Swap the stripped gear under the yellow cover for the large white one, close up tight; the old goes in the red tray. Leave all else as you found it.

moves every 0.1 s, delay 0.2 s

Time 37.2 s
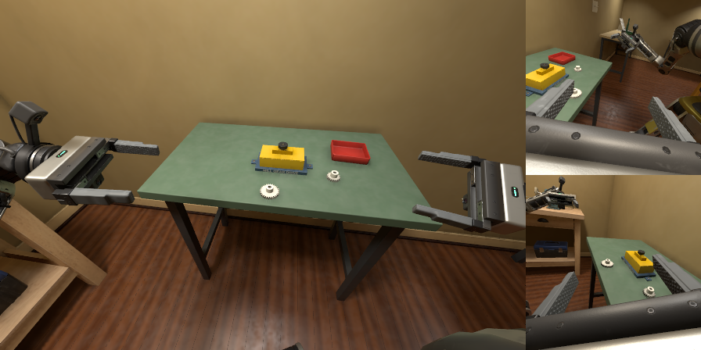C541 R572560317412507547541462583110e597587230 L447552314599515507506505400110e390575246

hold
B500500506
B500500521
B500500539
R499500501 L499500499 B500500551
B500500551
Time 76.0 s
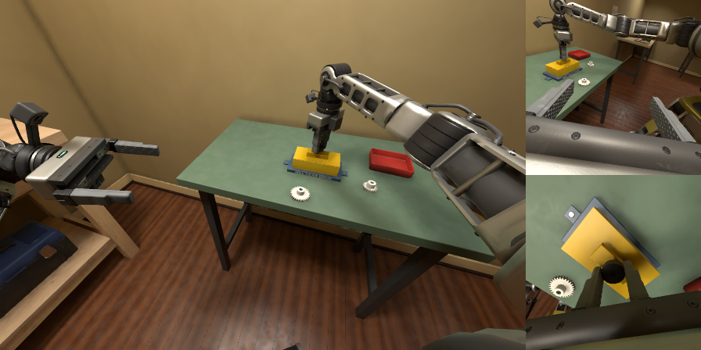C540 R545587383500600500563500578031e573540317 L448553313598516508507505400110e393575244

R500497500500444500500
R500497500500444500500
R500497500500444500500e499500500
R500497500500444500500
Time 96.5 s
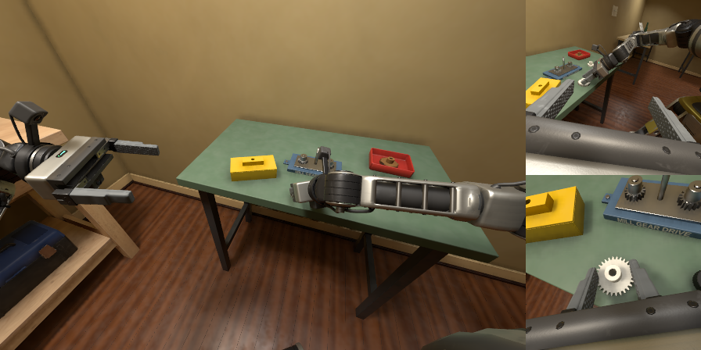C540 R527601352483570570597500523022e605556293 L448553313598515508507505400110e393575244

R500494501
R502484503500501500500
R506473511500503500500
R512467522500505500500
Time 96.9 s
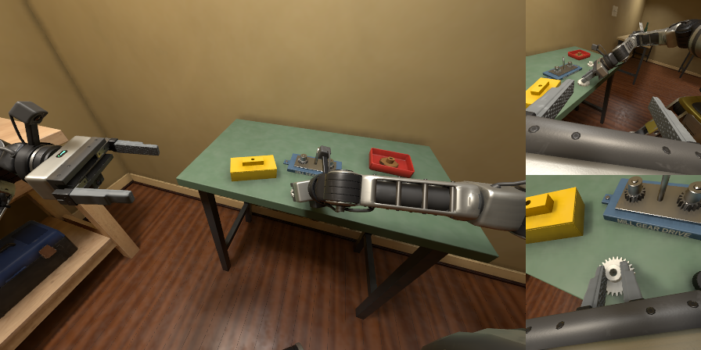C540 R527599352483570570597500523021e605555294 L448553314598515508507505400110e393575244

R517466531500507500500
R520468536500508500500
R521471538500508500500
R522474539500508500500e495489509
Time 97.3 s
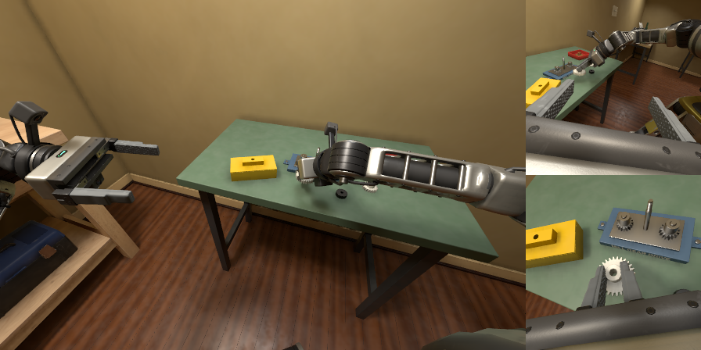C540 R533586362489570571599500515021e605550296 L449553313598515508507505400110e393575244

R521479539501507500500
R519487537501505500500
R515498529500504500500
R509508516500503500500
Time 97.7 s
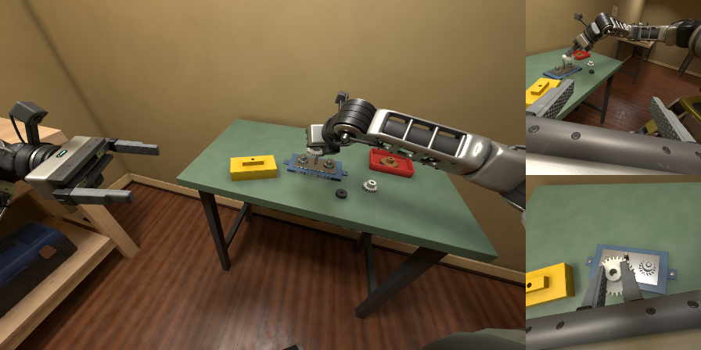C540 R542576379497570572600500504021e602547300 L448553313598515508507505400110e393575244

R504510506
R501506501
hold
hold
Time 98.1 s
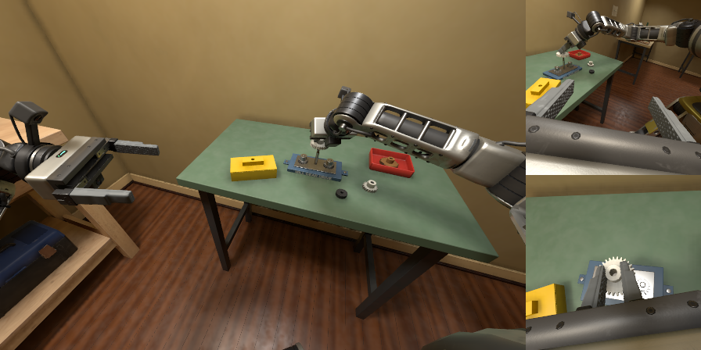C540 R545578385499570572600500501021e601548301 L449553313598515508507505400110e393575244

R500501500
R500502500
R500503500
R500505499
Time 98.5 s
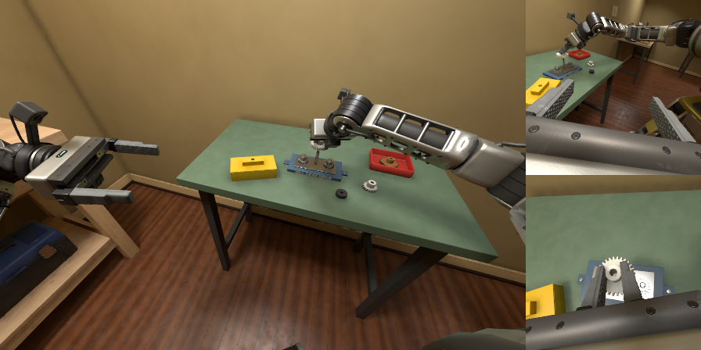C540 R545579385499570572600500501021e601548301 L448553313598515508507505400110e393575244

R500506499
R500506500
R500505500
R500505500
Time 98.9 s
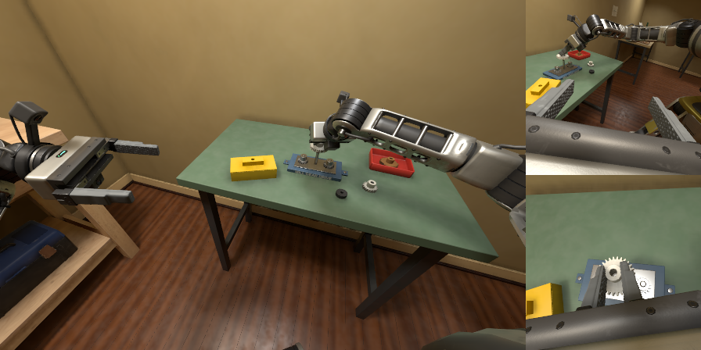C540 R545581385499570572600500501021e601549300 L448553313598515508507505400110e393575244

R500505500
R500506500
R500506500
R500506500
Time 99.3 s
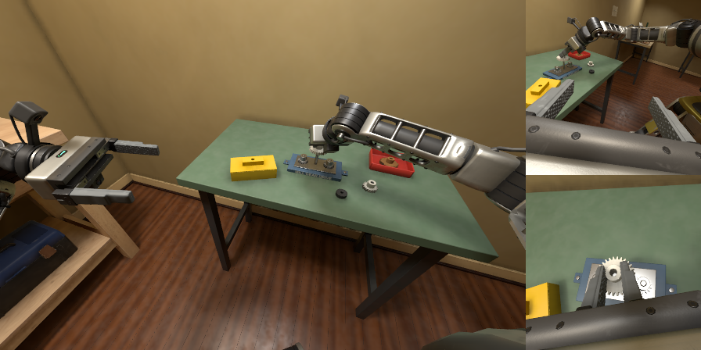C540 R545583385499570572600500501021e601550300 L448553313598515508507505400110e393575244

R500506500
R500507500
R500507501
R500505500
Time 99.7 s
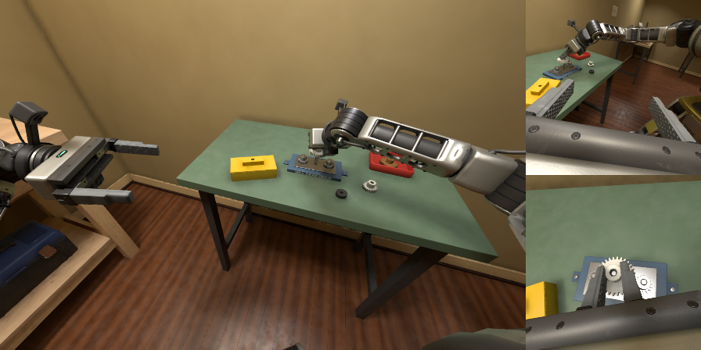C540 R545586385499570572600500501021e601551300 L449553314598515508507505400110e393575244

R500506500
R500506500
R500506500
R500506501
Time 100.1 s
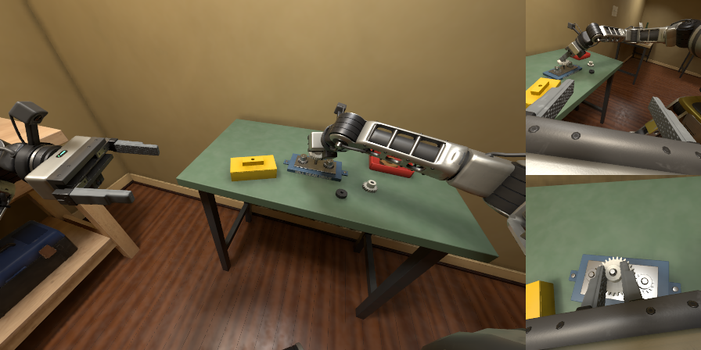C540 R545589385499570572600500501021e601552300 L448553313598515508507505400110e393575244

R500506501
R500505501
R500506501
R500506501
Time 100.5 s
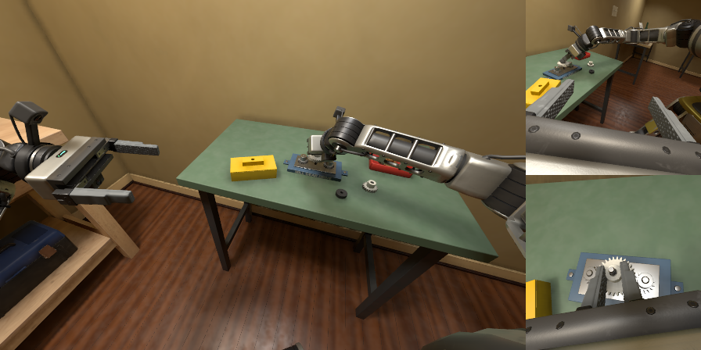C540 R545591385499570572600500501021e601552300 L448553314598515508507505400110e393575244

R500506501
R500506501
R500506501
R500506501
